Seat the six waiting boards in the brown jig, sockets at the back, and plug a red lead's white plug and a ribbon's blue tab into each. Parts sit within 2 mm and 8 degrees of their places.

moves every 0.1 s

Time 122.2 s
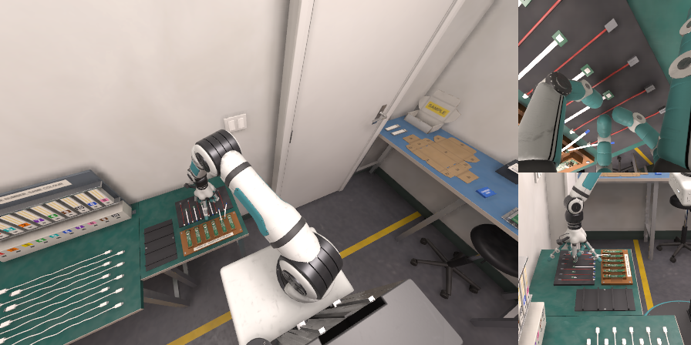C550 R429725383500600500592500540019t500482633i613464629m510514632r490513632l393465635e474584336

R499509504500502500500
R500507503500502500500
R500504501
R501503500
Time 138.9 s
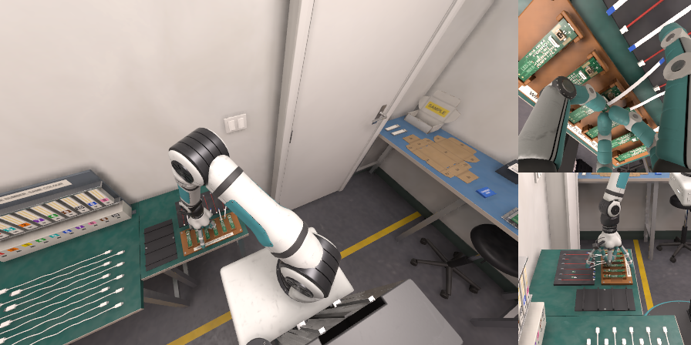C550 R431724344500600500591500541010t500488633i593470643m508511633r492511633l407470643e469570319

R502506498
R502503499
hold
hold
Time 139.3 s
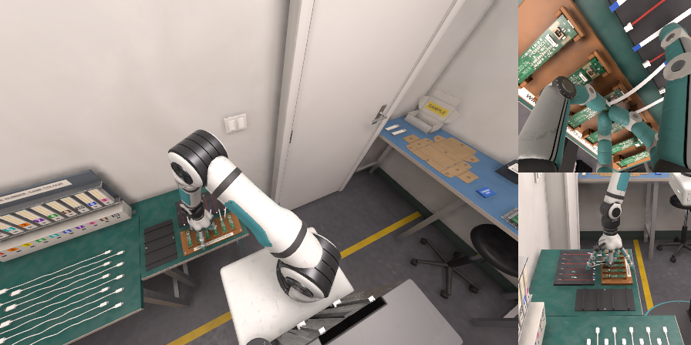C550 R432726343500600500591500541010t500488633i593470643m508511633r492511633l407470643e469571319

hold
hold
hold
hold
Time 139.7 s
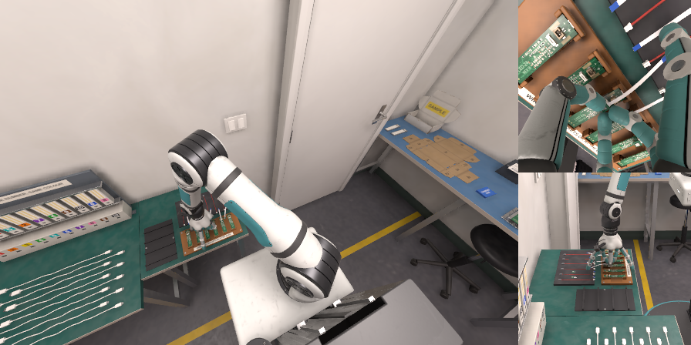C550 R432726343500600500591500541010t500488633i593470643m508511633r492511633l407470643e469571319

Rt500502499m499498499r501498499
Rt500499500m500501500r500501500
hold
Rt500499500m501501500r499501500
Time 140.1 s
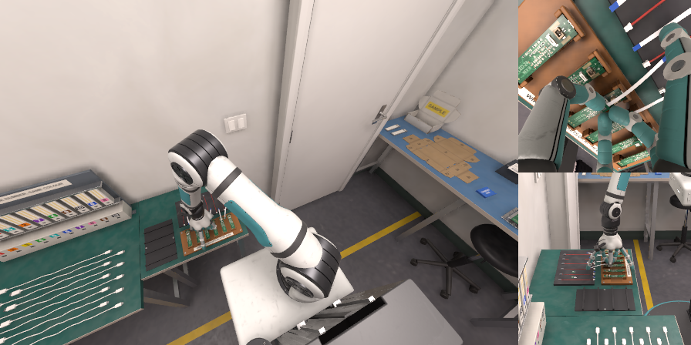C550 R432726343500600500591500541011t500487633i593470643m508511633r492512633l407470643e469571319

Rt500496500i507498496m502503500r498503500l493498496
Rt500496500i511496493m502503500l488496492
Ri512496492r499501500l485495489
Ri510497493m501501500
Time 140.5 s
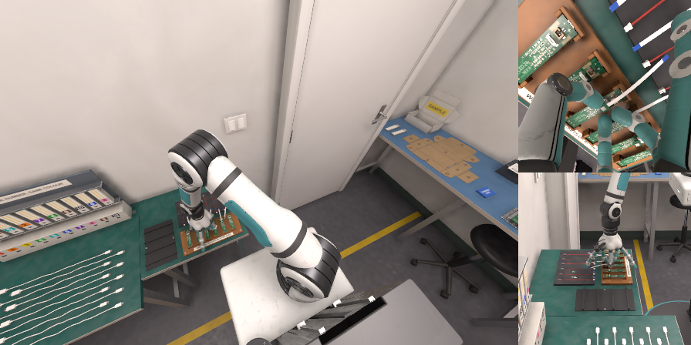C550 R432726343500600500591500541018t500483633i604466636m510514633r490514633l394466635e469571319

Ri507498495l492497493
Ri506498496
Ri505498496l497499497
Rl498500498
hold
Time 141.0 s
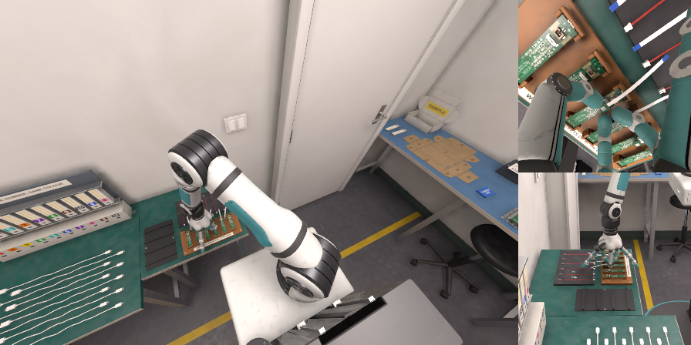C550 R432726343500600500591500541018t500483633i613463629m510514633r490514633l388464630e469571319

R501495499
R501489499
R501480500
R500472502
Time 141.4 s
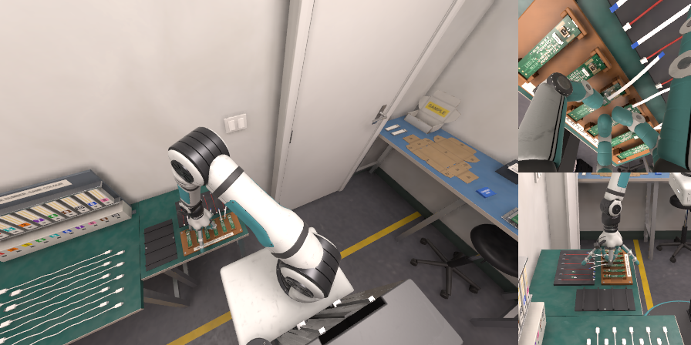C550 R432721343500600500591500541018t500483633i613463629m510514633r490514633l388464629e471567318

R491475514
R478485531
R468494543
R465499548
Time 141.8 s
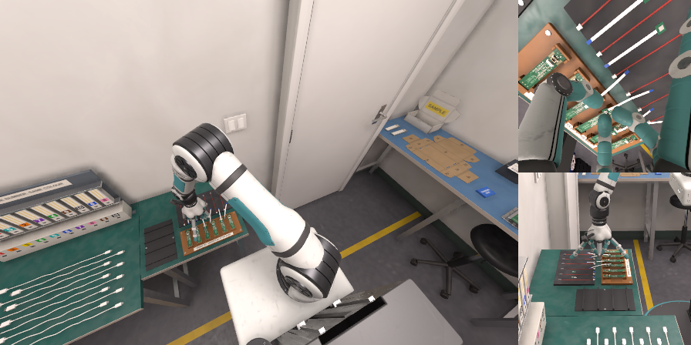C550 R422714356500600500591500541018t500483633i613463629m510514633r490514633l387464629e471569321

R467504546
R470509541
R479516528
R491524512
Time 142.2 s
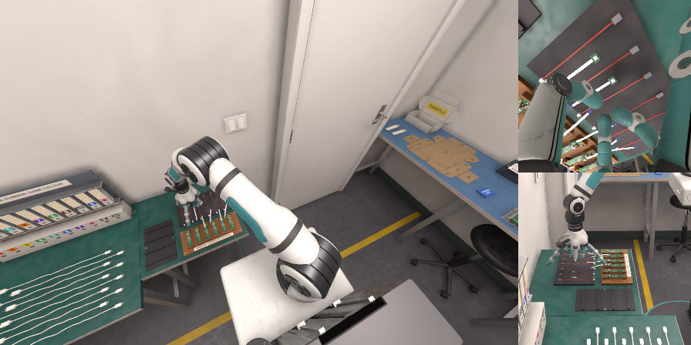C550 R410719373500600500591500541018t500483633i613463629m510514633r490514633l387464629e467584328

R499521502
hold
R502500499
hold
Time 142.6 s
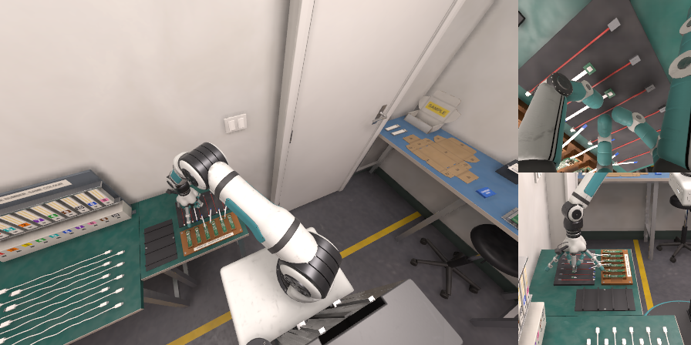C550 R409724374500600500591500541018t500483633i613463629m510514633r490514633l387464629e466589329

hold
R500501501500501500500
R500505503500503500500
R500508504500504500500
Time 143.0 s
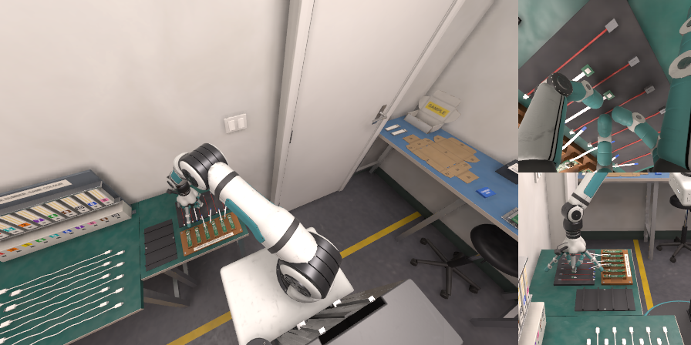C550 R409726374500600500592500539018t500483633i613463629m510514633r490514633l387464629e465590330

R500509505500503500500
R500507503500502500500
R501504501
R501503500
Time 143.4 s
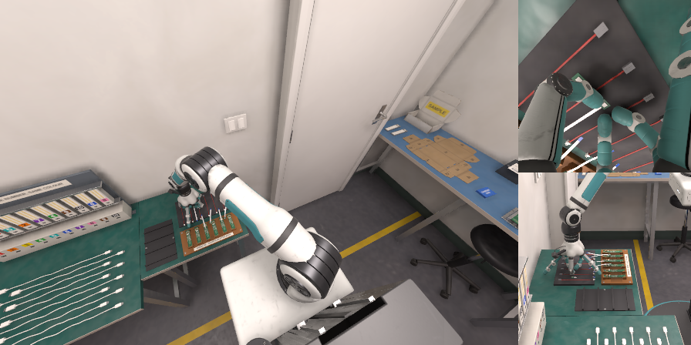C550 R408729376500600500593500535018t500483633i613463629m510514633r490514633l387464629e465594331

R501502500
R501501499
Rt500501500m500499500
Rt500504500m498497500r502497500
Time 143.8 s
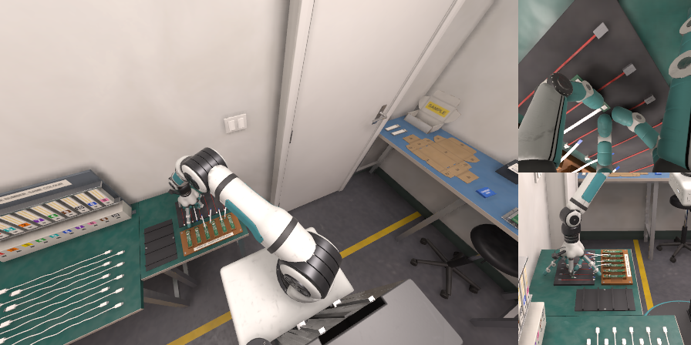C550 R408730376500600500593500536017t500484633i613463629m510513633r490514633l387464629e465595331

Rt500505500m497496500r503496500
Rt500505500m497496500r503496500
Rt500505500m497496500r503496500
Rt500501499m499499499r501499499
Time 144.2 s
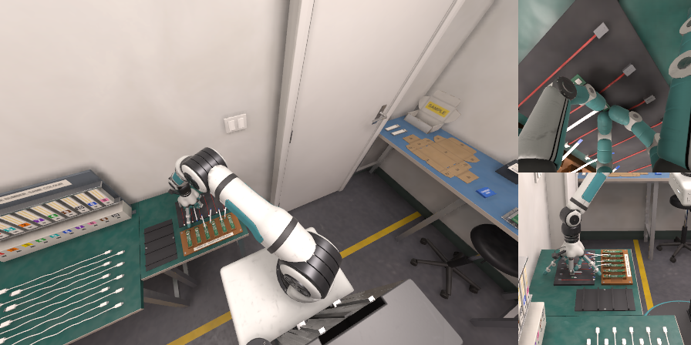C550 R408730376500600500593500536009t500488634i613463629m508511634r492511634l387464629e465595331

Rt500504497i498501501m497496497r502496497l501500502
Rt500505496i495502505r503495496l504501504
Ri494502505l506502505
Ri494502505l506502505
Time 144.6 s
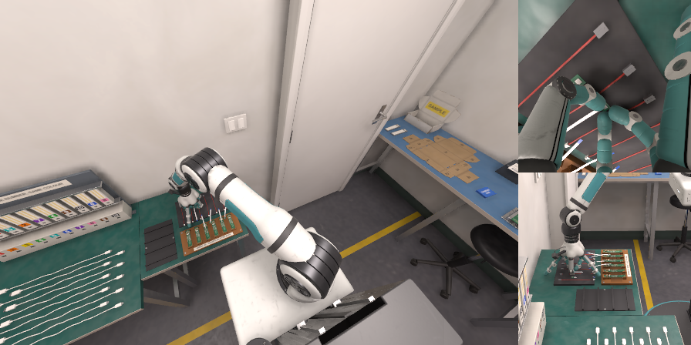C550 R408730376500600500593500536009t500488633i607465634m508511634r492511633l392465633e465595331

Ri494502505l506502505
Ri498501502l506502505
Rl506502504
Rl506502504
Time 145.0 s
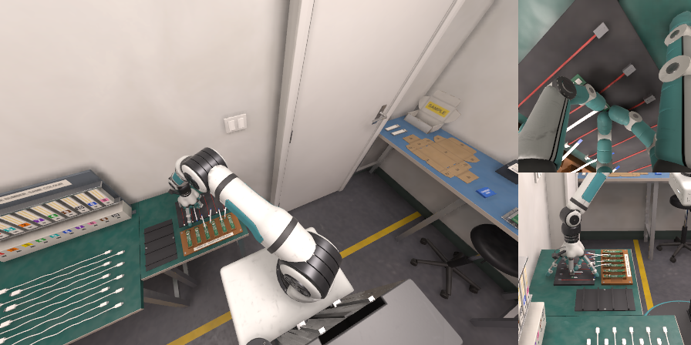C550 R408730376500600500593500536009t500488633i602467638m508511634r492511633l399467639e465595331

R502498500l506502504
R502494500i499500500l506502504
R501483500
R501470500i499500501l504501502
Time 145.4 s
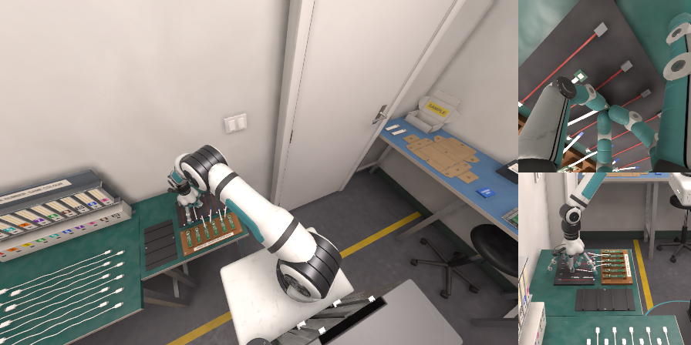C550 R409727376500600500593500536009t500488634i601467639m508510634r492510634l404469642e465592330

R501463499500498501500i496501503
R502461498500496500500i496501503l502500501
R504467493500484500500i499500500
R505476487500466500500
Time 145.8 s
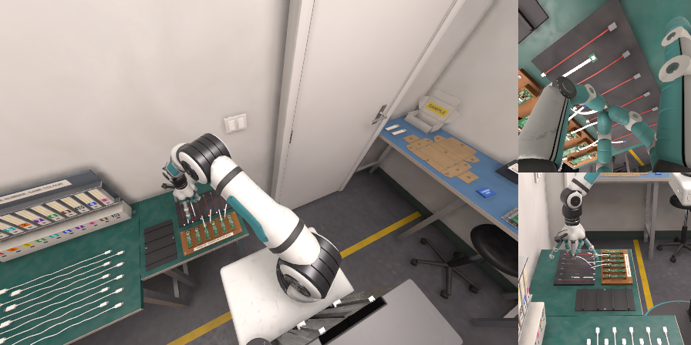C550 R409710374499600500585500553009t500488634i598468641m508510634r492510634l406469643e469580327

R506485483500455500500i501500499
R507491481500452500500i497501502
R507494481500451500500
R507496482500451500500
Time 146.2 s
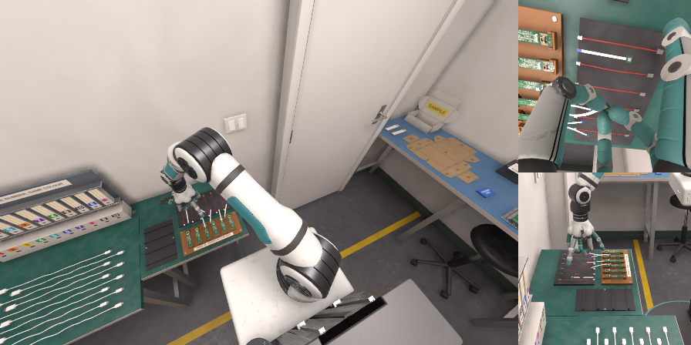C550 R412707366499600500527500596009t500488634i597469642m508510634r492510634l407469643e470573323

R507497482500451499500
R507497482500451499500
R507497483499451500500
R507498484499451500500
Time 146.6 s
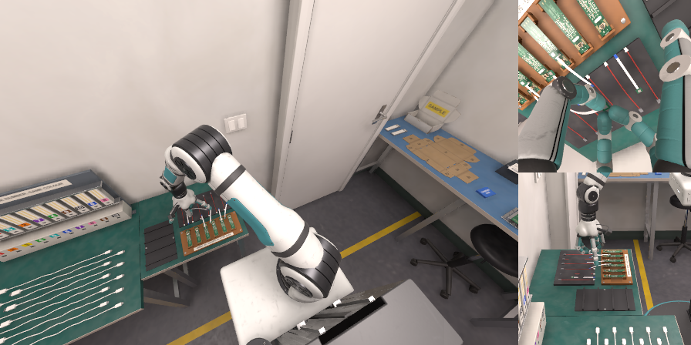C550 R414706358500600500453500588009t500488634i596469642m508510634r492510634l407469643e471568320

R506500484500451500500
R506501484500451500500
R506500485500451500500
R506501486500451500500
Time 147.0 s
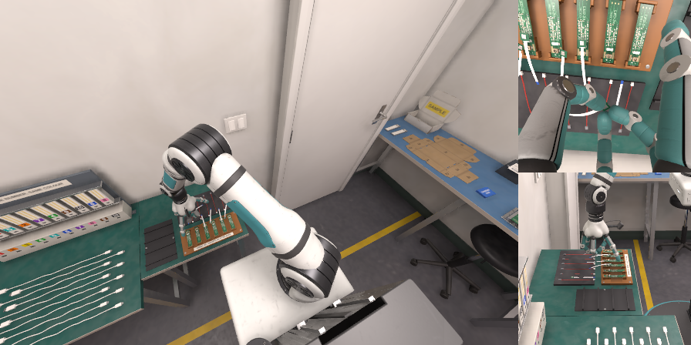C550 R416707352500600500405500532009t500488634i596469642m508510634r492510634l407469643e472566317

R506503485500451500500
R506504484500451500500
R506510484500460500500
R506518485500473500500
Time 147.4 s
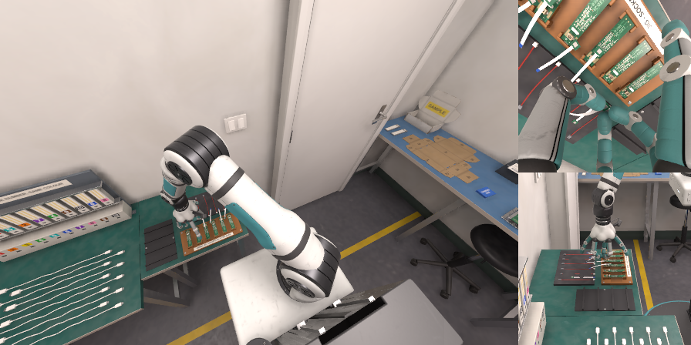C550 R419711345500600500405500468009t500488634i596469642m508510634r492510634l407469643e470565315

R505516490500486501500
R503507495500495501500
R502500499500499500500
hold
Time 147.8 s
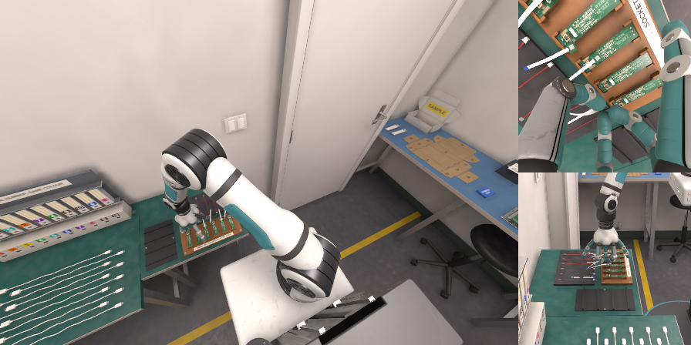C550 R419714343500600500409500459009t500488634i596469642m508510634r492510634l407469643e469567314

hold
hold
R501499499
hold
